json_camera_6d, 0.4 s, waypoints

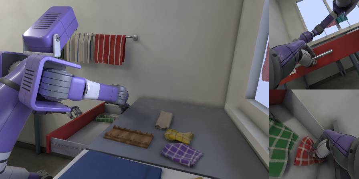R -68 207 1277, 19 97 16, 27 -21 94, 0, tips 14 33 124, 17 51 126, 6 45 63, -10 43 56. L -374 201 1134, 60 74 -31, -66 67 32, 0, tips 14 -44 123, 21 -55 125, 4 -50 123, -12 -48 120. Base. Camera 1157, 6 -98 -21
{"right": {"position": [-0.068, 0.207, 1.277], "rotation": [-0.944, 0.135, 0.301, 0.270, -0.209, 0.940], "gripper": 0.000, "thumb": [0.014, 0.033, 0.124], "index": [0.017, 0.051, 0.126], "middle": [0.006, 0.045, 0.063], "ring": [-0.010, 0.043, 0.056]}, "left": {"position": [-0.374, 0.201, 1.134], "rotation": [-0.452, -0.015, -0.892, -0.663, 0.675, 0.325], "gripper": 0.000, "thumb": [0.014, -0.044, 0.123], "index": [0.021, -0.055, 0.125], "middle": [0.004, -0.050, 0.123], "ring": [-0.012, -0.048, 0.120]}, "base": [0.000, 0.000, 0.000]}

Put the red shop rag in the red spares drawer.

{"right": {"position": [-0.075, 0.207, 1.280], "rotation": [-0.954, 0.073, 0.290, 0.270, -0.204, 0.941], "gripper": 0.000, "thumb": [0.018, 0.063, 0.112], "index": [0.023, 0.022, 0.110], "middle": [0.006, 0.045, 0.063], "ring": [-0.010, 0.042, 0.056]}, "left": {"position": [-0.374, 0.199, 1.134], "rotation": [-0.451, -0.016, -0.893, -0.666, 0.672, 0.324], "gripper": 0.000, "thumb": [0.015, -0.061, 0.115], "index": [0.021, -0.048, 0.122], "middle": [0.004, -0.049, 0.123], "ring": [-0.012, -0.048, 0.120]}, "base": [0.000, 0.000, 0.000]}
